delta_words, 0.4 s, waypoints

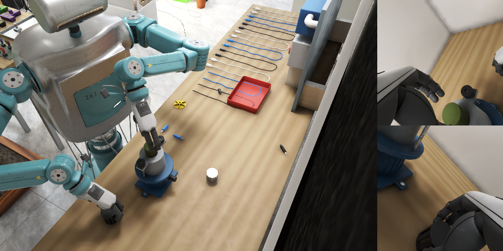R -280 886 454, 1 100 0, 91 -1 -42, 43, tips 16 16 124, 24 72 125, 2 76 126. L -148 702 594, 0 100 0, -49 0 87, 54, tips 15 -12 124, 21 -82 126, 4 -81 125. Camera 920, -2 73 68, 100 3 0

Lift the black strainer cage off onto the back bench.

R down 3 tipaway 0 open 9t500495500i500507500m501507500 L right 0 tipaway 0 open 1t500500500i500501500m500500500
